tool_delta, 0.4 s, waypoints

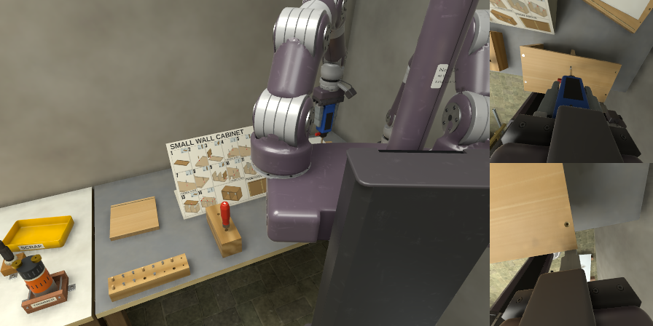R 484 668 879, 0 100 0, 93 0 37, 0. L 272 495 963, 0 100 0, 93 0 37, 46. Base. Camera 1659, -1 57 82, 100 2 0

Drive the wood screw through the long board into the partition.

R499500500 L500500511500500500490 B500500500
